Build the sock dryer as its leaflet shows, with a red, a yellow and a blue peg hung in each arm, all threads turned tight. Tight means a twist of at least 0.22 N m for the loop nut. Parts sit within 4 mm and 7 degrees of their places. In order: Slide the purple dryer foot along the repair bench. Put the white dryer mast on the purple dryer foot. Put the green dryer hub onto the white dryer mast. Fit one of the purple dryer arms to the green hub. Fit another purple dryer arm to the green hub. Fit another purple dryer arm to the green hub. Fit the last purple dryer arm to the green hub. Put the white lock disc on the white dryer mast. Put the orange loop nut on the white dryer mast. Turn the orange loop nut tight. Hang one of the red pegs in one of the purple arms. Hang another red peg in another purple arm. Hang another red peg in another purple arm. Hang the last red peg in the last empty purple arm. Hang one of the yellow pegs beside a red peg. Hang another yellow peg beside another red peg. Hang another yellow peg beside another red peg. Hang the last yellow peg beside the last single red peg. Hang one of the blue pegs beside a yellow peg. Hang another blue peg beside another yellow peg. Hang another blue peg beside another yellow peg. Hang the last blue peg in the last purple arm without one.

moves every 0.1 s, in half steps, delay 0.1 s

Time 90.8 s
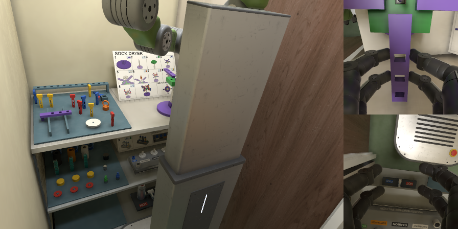C529 R544699484510598482421497439050t518467647i518533647m482533647r482467647e571594442 L538603550498600501460498592020t518516646i518481646m482481646r482517646e507542479

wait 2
Li500529486r500475489
Lt500485493i500522490m500521491r500481492
Lt500495498i500508498m500508498r500493498
Lt500501500i500499500m500499500r500501500
Lt500501500r500501500
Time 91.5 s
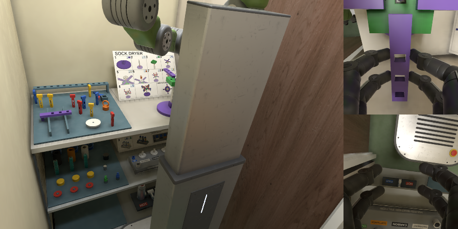C529 R544699484510598482421497439050t518467647i518533647m482533647r482467647e571594442 L538603550498600501460498592021t518517646i518480646m482481646r482518646e507542479

Lt500501500i500498500m500498500r500501500
Lt500502500i500498500m500498500r500502500
Lt500506500i500495500m500495500r500505500
Lt500506500r500505500
Li500498500m500497500
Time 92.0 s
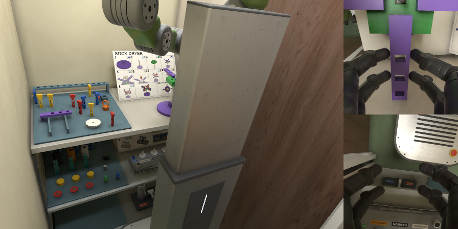C529 R544699484510598482421497439050t518467647i518533647m482533647r482467647e571594442 L538603550498600501460498592028t518521646i518477646m482477646r482521646e507542479

hold
Lr500501500
L499490496r500501500
L497478496
L487462492500494500500
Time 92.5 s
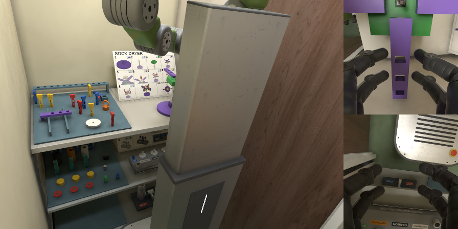C529 R544699484510598482421497439050t518467647i518533647m482533647r482467647e571594442 L538601550498600501460498592035t518525646i518475646m482474646r482525646e507542479

L474450485500484500500
L449444473500470500500
L426448462500458500500
L405468453498446500500
L390490447498438500500
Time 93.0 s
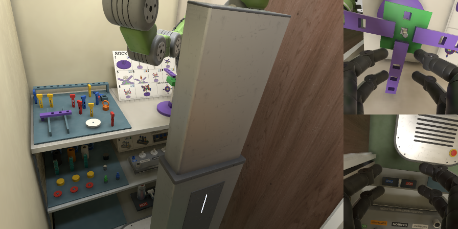C529 R544699484510598482421496439050t518467647i518533647m482533647r482467647e571594442 L523590543499600502435497576035t518525646i518475646m482474646r482525646e498547472

Re500500500 L382514444496432499500e436526445
Re500500500 L380528442496430501500e437518439
L380536442496430501500e441522440
L382538442498430502500e445534442
Re500502502 L382540444498432502500e449530443
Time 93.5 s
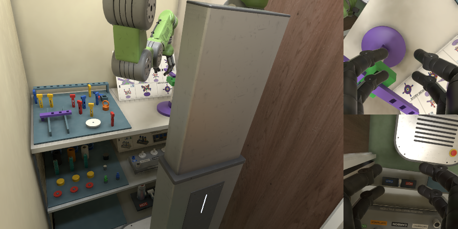C529 R544699484510598482421496439050t518467647i518533647m482533647r482467647e570594442 L493596530499600501403499524035t518525646i518475646m482474646r482525646e482556456

L380542442498430502500e453530443
L378540442498430500500e457530446
Re500500500 L380540442498430500500e460536452
L380540444498430500500
L382540444498432502500
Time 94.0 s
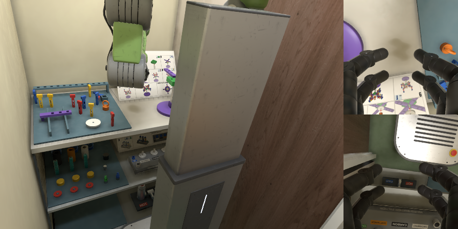C529 R544699484510598482421497439050t518467647i518533647m482533647r482467647e571594441 L462606516500600500407500463035t518525646i518475646m482474646r482525646e471565442

L380540442498432502500
L382540442500430502500
L382540442500430502500
L384538445500432502500
L382538444500432502500
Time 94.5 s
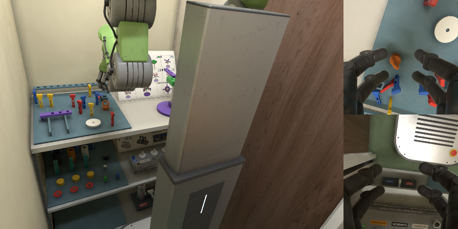C529 R544699484510598482421497439050t518467647i518533647m482533647r482467647e571594441 L431617501500600500447500415035t518525646i518475646m482475646r482525646e463574435

L382538444500432502500
L382538444500432502500e463512493
L384538445500430502500
L384538443500430502500
L386536445500434502500
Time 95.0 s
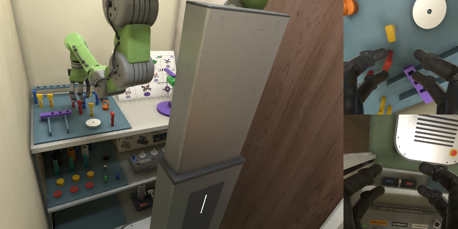C529 R544699484510598482421497439050t518467647i518533647m482533647r482467647e571594442 L403626489501600500500500400035t518525646i518475646m482474646r482525646e455577433

L398532450500440502500
L413528458500448502500
L437528470499464504500
L460530481499476504500
L483526492502488502500
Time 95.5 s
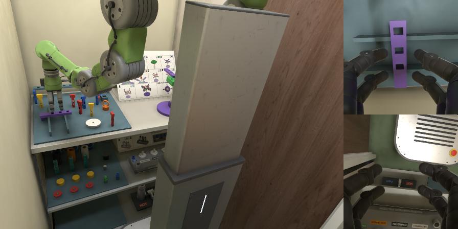C529 R543699484510598482421497439050t518467647i518533647m482533647r482467647e571594441 L379636478501600499545499411035t518525646i518475646m482475646r482525646e441578433

L496518498502496502500
L502510498
hold
hold
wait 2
L504498501
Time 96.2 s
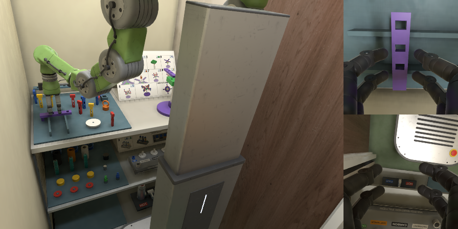C529 R544699484510598482421497439050t518467647i518533647m482533647r482467647e571594441 L378638478500600500547500412035t518525646i518475646m482474646r482525646e441579433

hold
L504498501
hold
hold
hold
L502514498
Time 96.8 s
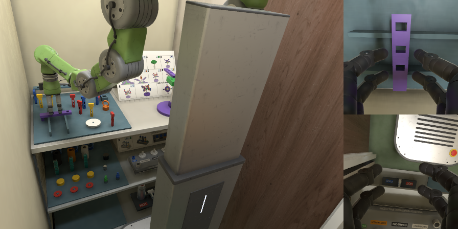C529 R544699484510598482421497439050t518467647i518533647m482533647r482467647e571594441 L379638478500600500547500412035t518525646i518475646m482474646r482525646e442579433

L502526498
L502526498
L502516498
L502508498
hold
